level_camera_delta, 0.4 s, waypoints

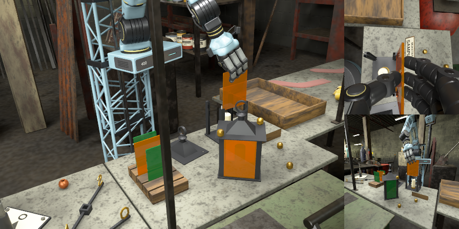R 224 399 1206, 41 90 12, 46 -10 -88, 0, tips 0 -12 175, 30 10 178, 0 10 178, -30 9 178. Base. Camera 1486, -3 42 90, 100 6 0

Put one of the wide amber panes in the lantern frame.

R500594502498500500500t500518491i500489495m500489495r500489495 B500500500
